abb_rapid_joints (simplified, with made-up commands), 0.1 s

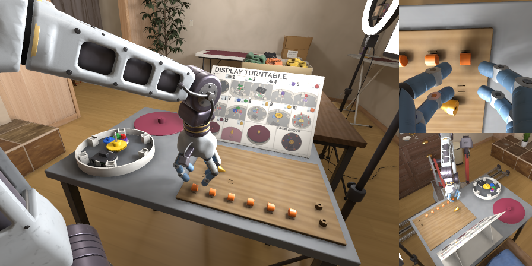R joints 18 -16 127 5 61 -127, 606 -82 810, 15 4 -99, -27 96 0, 33, tips 19 -25 146, 18 24 147, -18 25 146, -18 -24 146. Torso joints 62. Base. Camera 246 -306 1168, 75 47 -48, 55 -83 5
MoveAbsJ [18.4,-15.5,127.3,5.4,60.9,-126.5], v10, fine, tool0;
g_MoveTo 33.4;
Set_thumb [18.7,-24.9,146.4];
Set_index [18.4,24.5,146.6];
Set_middle [-18.4,24.7,146.4];
Set_ring [-18.4,-23.9,146.2];
Set_torso [61.7];
Set_base [0.0,0.0,0.0];

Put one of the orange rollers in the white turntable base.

MoveAbsJ [18.4,-15.5,127.6,5.3,60.5,-126.4], v20, fine, tool0;
Set_thumb [18.7,-24.7,146.5];
Set_index [18.4,23.4,146.7];
Set_middle [-18.4,23.9,146.4];
Set_ring [-18.4,-24.2,146.2];
Set_base [0.0,-0.2,0.0];
